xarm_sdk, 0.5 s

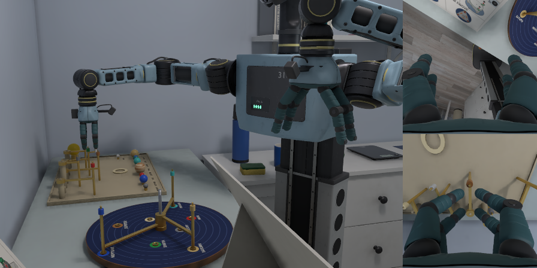R 375 -567 142, 0 -1 -100, 50 87 -1, 15, tips 18 -16 131, 19 15 131, -19 15 131, -19 -16 131. L 371 262 307, 0 0 -100, 0 -100 0, 112, tips 19 66 131, 19 -66 131, -19 -66 131, -19 66 131. Base. Camera 1007 615 448, -69 -70 -21, -71 70 0
right.set_servo_cartesian([374.8, -566.8, 141.6, -179.7, 0.1, 149.9])
right.set_gripper_position(114)
right.move_thumb(18.2, -15.9, 131.0)
right.move_index(18.6, 15.4, 130.8)
right.move_middle(-18.6, 15.5, 130.9)
right.move_ring(-18.6, -15.5, 131.2)
left.set_servo_cartesian([371.2, 261.6, 307.0, -179.9, 0.1, 0.0])
left.set_gripper_position(850)
left.move_thumb(18.6, 66.1, 131.0)
left.move_index(18.6, -66.1, 131.1)
left.move_middle(-18.6, -66.1, 131.1)
left.move_ring(-18.6, 66.1, 131.0)
base.move(0.0, 0.0, 0.0)

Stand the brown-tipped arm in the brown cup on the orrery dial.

right.set_servo_cartesian([373.7, -567.6, 62.8, -179.7, 0.1, 149.9])
right.set_gripper_position(117)
right.move_index(18.6, 16.1, 130.6)
right.move_middle(-18.6, 15.6, 130.8)
right.move_ring(-18.6, -14.9, 131.2)
left.set_servo_cartesian([371.4, 261.3, 307.0, -179.9, 0.1, 0.0])
base.move(-0.1, 0.1, 0.0)
